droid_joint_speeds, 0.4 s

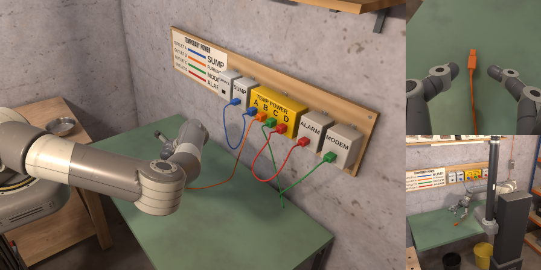R joints 51 98 72 102 137 -71 -151, 506 163 93, -27 57 -77, 89 46 3, 41, tips 0 -33 176, 30 123 158, 0 31 178, -30 125 157. Torso joints 983. Camera 150 -733 887, 44 70 -57, 84 -54 -1

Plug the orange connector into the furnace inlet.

[-0.02, 0.01, -0.04, 0.00, -0.07, 0.05, 0.03, 0.73, 0.000, 0.000, 0.000, 0.000, 0.000, 0.000, 0.000, 0.000, 0.000, 0.000, 0.000, 0.000, 0.000]
